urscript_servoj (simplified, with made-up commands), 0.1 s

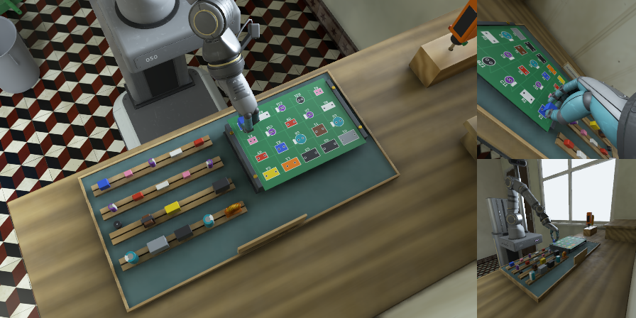R joints -34 3 -24 136 -45 8 54, 438 63 72, 0 0 -100, 100 -1 0, 10, tips 12 27 104, 21 50 106, 5 51 105. Torso joints 538. Base. Camera 778 -122 796, -34 17 -92, 44 90 1
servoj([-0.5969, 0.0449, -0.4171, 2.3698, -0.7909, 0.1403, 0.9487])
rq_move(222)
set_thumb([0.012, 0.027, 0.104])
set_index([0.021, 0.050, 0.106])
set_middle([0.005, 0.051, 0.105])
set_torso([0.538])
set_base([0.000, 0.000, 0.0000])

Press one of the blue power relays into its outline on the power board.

servoj([-0.6106, 0.0586, -0.4211, 2.3600, -0.8077, 0.1617, 1.0060])
rq_move(255)
set_thumb([0.015, 0.041, 0.099])
set_index([0.019, 0.041, 0.103])
set_middle([0.005, 0.045, 0.103])
set_base([0.000, 0.000, -0.0003])
